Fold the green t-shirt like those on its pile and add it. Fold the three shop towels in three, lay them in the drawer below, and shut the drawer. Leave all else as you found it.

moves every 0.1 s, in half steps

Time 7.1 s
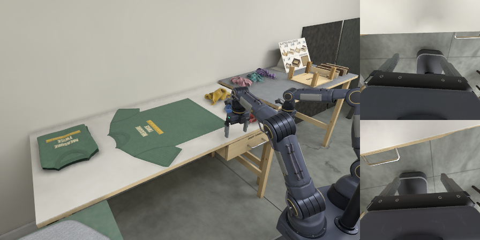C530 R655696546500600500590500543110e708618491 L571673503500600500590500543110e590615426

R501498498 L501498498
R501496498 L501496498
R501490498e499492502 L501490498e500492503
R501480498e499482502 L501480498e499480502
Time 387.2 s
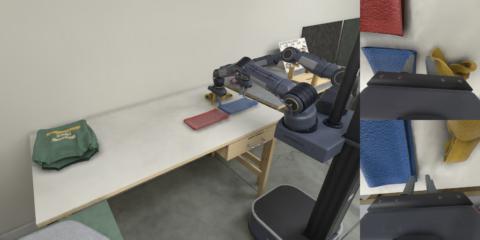C530 R617687659492600502446494584032e674597607 L566687625502600508446494584030e586597552

R500462500509500505500 L499462502508500506500
R500452500508500503503 L500454500508500506505
R500448500506500505500 L501448498508500503500e494464485
R502450497505500504500 L502448497506500502500e495468484
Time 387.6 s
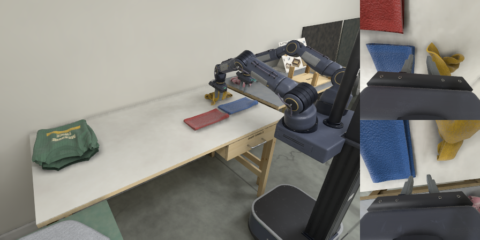C530 R617677659489599507446488583035e676587606 L566677625498599513446488583035e586588548

R502446497505500504500 L502446497505500504500e501466486
R502442497505500504505 L505442497505500504505e503464487
R504438495505500504500 L504438495505500504500
R505440494504500501500 L503440492505500504500
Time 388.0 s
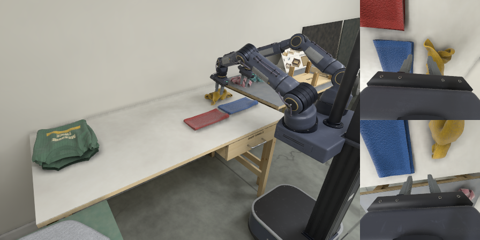C530 R617666659487599510446484583040e680577604 L566666625496599517447484583040e586579544

R504462495 L502462494
R502486497502500501500
hold
R501500498
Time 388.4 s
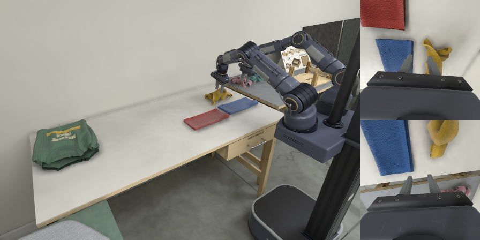C530 R618661658486598512446482583040e681574602 L566661625495598517447482583040e587576542

B500501500
B500507500
L501498498 B500519500
B500532499
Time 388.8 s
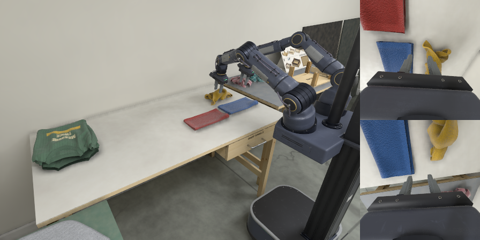C530 R614661656486598512447482583040e678574600 L562661622494598517447482583040e584575541

B500543499
L497498495 B501552500
B501560500
B501561499
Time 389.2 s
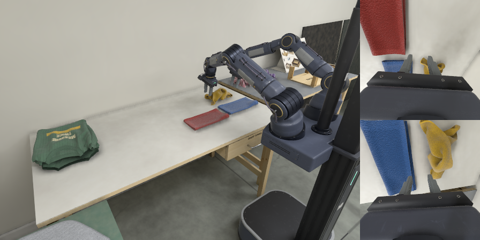C530 R593661643486598512446482583040e659574589 L542661609495598517447482583040e565575529

B500562499
B500559499
B500552500
B501542500
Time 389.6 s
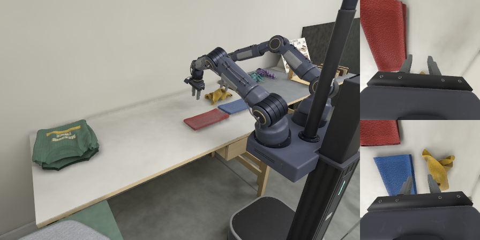C530 R573661630486598512447482583040e638574575 L521661596495598518447482583040e544575516

B500532500
B500520500
B502508500
B509501500
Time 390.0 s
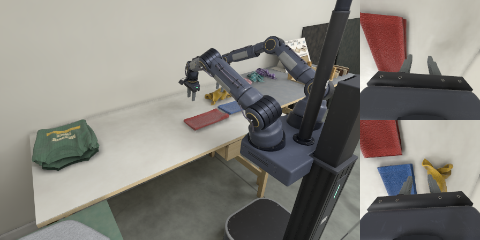C530 R567661626486598512447482583040e630574571 L515661593495598518447482583040e535575511

B521499500
B534500500
B544500500
B550500499
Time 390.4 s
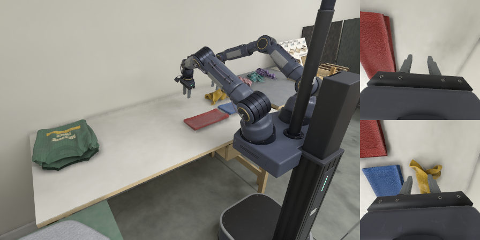C530 R558662640486598512447483583040e622575582 L506662607495598517447483583040e528576523

B552500499
B551501500
B545500500
B539500500
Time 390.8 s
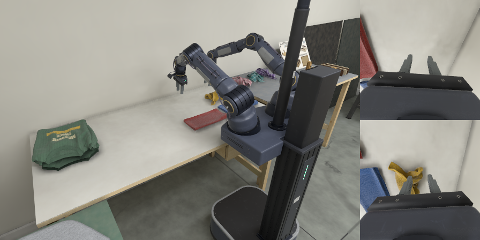C530 R547661658486598512447482583040e611574600 L495661625495598517447483583040e517575541

B528500500
B514500500
hold
hold
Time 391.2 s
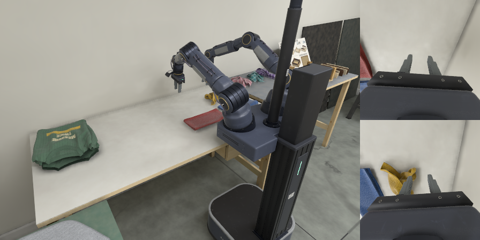C530 R544661662486598512447482583040e607573607 L493661629495598518447482583040e513575547

hold
hold
hold
hold
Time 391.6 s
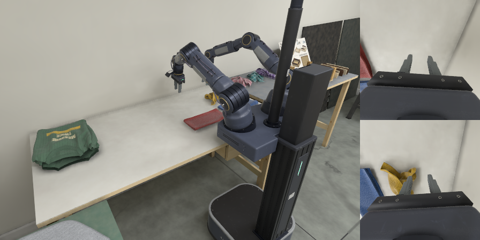C530 R544661663486598512447483583040e607574607 L493661629495598517447483583040e513576547

hold
R541490494498500503500 L533504490510512500500
R581482490495498509500 L566510483517524501500
R600474489494498511500 L581508477520528500500
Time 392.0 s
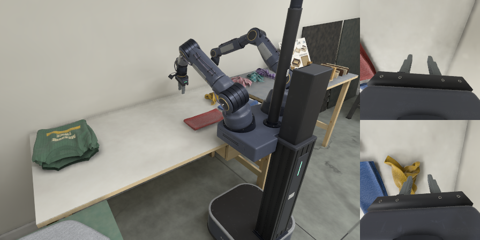C530 R556659662482598510447482583040e615568607 L502663627497597526457475587040e512571544

R591476487494498511500 L576508481521528499503
R583480488493496509500 L569512483521528499500
R581482490493496509500 L566514483521528499500
R576482491493498509500 L564514486522528502500
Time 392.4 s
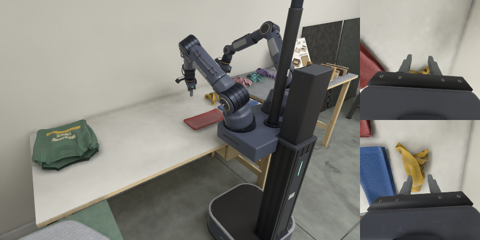C530 R574655660475597504446482583040e633560607 L517666624504591541476461589043e512565538

R571482490494498511500 L563514488522528502500
R563484491494498511500 L557514491521528499500
R557484491493498509500 L552514492521528499500
R550486491493498509500 L551516494520528500500
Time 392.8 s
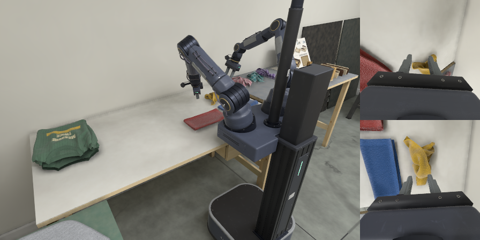C530 R587652659467595499447482583040e647557606 L529669623514584553495447585043e510565536

R546488493493498509500 L549516495520528500503
R539490492493496509500 L545516497521528499500
R529490492494496511500 L541516499521528499500
R522492494494498511500 L538518500521528499500
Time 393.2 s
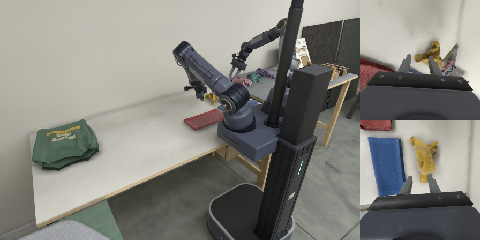C530 R595650658460591494446482582040e656557605 L539673623526574561513434574046e504572536

R514492495494498511500 L537518501520528500500
R508496496495498506500 L533518503520528500500
R504498495496500505500 L531518506521528499500
L527518508518524499500
